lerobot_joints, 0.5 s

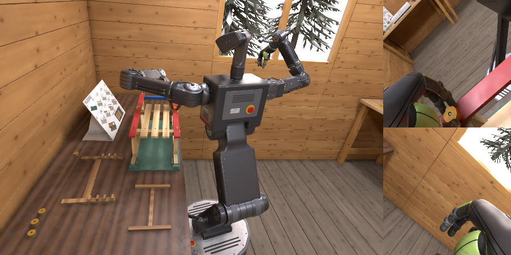R joints 84 77 -28 114 84 -115 38, 359 -402 479, 0 0 -100, 98 -18 0, 34, tips 15 22 125, 24 71 126, 6 72 126, -10 40 66, -22 39 60. L joints 100 58 -107 107 129 -67 -76, 383 185 218, 2 -1 -100, 39 92 0, 17, tips 17 -32 124, 25 -64 125, 5 -62 125, -10 -43 56, -22 -42 51. Torso joints 457. Base. Camera -917 616 831, 80 -35 -48, -36 -93 7
{"right_j1.pos": 84.2, "right_j2.pos": 77.0, "right_j3.pos": -28.4, "right_j4.pos": 114.0, "right_j5.pos": 84.2, "right_j6.pos": -114.8, "right_j7.pos": 38.0, "right_grip.pos": 36, "right_thumb_x.pos": 15.2, "right_thumb_y.pos": 22.2, "right_thumb_z.pos": 124.7, "right_index_x.pos": 24.1, "right_index_y.pos": 71.1, "right_index_z.pos": 125.9, "right_middle_x.pos": 6.0, "right_middle_y.pos": 71.6, "right_middle_z.pos": 125.5, "right_ring_x.pos": -9.8, "right_ring_y.pos": 40.0, "right_ring_z.pos": 65.9, "right_little_x.pos": -21.5, "right_little_y.pos": 38.8, "right_little_z.pos": 59.8, "left_j1.pos": 100.1, "left_j2.pos": 57.7, "left_j3.pos": -106.8, "left_j4.pos": 106.8, "left_j5.pos": 128.5, "left_j6.pos": -66.6, "left_j7.pos": -75.7, "left_grip.pos": 17, "left_thumb_x.pos": 17.4, "left_thumb_y.pos": -31.5, "left_thumb_z.pos": 124.1, "left_index_x.pos": 24.5, "left_index_y.pos": -64.3, "left_index_z.pos": 124.9, "left_middle_x.pos": 4.8, "left_middle_y.pos": -62.0, "left_middle_z.pos": 124.8, "left_ring_x.pos": -10.1, "left_ring_y.pos": -43.1, "left_ring_z.pos": 55.8, "left_little_x.pos": -21.9, "left_little_y.pos": -42.2, "left_little_z.pos": 50.8, "t1.pos": 456.7, "forward.pos": 0.0, "left.pos": 0.0, "turn_left.pos": 0.0}

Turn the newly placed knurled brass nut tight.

{"right_j1.pos": 84.2, "right_j2.pos": 77.2, "right_j3.pos": -28.3, "right_j4.pos": 114.0, "right_j5.pos": 84.3, "right_j6.pos": -114.7, "right_j7.pos": 37.9, "right_grip.pos": 36, "right_thumb_x.pos": 15.2, "right_thumb_y.pos": 22.0, "right_thumb_z.pos": 124.7, "right_index_x.pos": 24.1, "right_index_y.pos": 71.5, "right_index_z.pos": 125.9, "right_middle_x.pos": 5.9, "right_middle_y.pos": 71.3, "right_middle_z.pos": 125.6, "right_ring_x.pos": -9.9, "right_ring_y.pos": 39.9, "right_ring_z.pos": 65.9, "right_little_x.pos": -21.1, "right_little_y.pos": 38.7, "right_little_z.pos": 59.3, "left_j1.pos": 97.8, "left_j2.pos": 52.1, "left_j3.pos": -104.0, "left_j4.pos": 101.5, "left_j5.pos": 130.4, "left_j6.pos": -78.1, "left_j7.pos": -90.0, "left_grip.pos": 2, "left_thumb_x.pos": 13.0, "left_thumb_y.pos": -54.6, "left_thumb_z.pos": 116.1, "left_index_x.pos": 21.8, "left_index_y.pos": -53.4, "left_index_z.pos": 122.2, "left_middle_x.pos": 5.3, "left_middle_y.pos": -55.0, "left_middle_z.pos": 121.6, "left_ring_x.pos": -10.2, "left_ring_y.pos": -43.3, "left_ring_z.pos": 55.7, "left_little_x.pos": -21.6, "left_little_y.pos": -42.2, "left_little_z.pos": 50.8, "t1.pos": 456.8, "forward.pos": 0.0, "left.pos": 0.0, "turn_left.pos": 0.0}
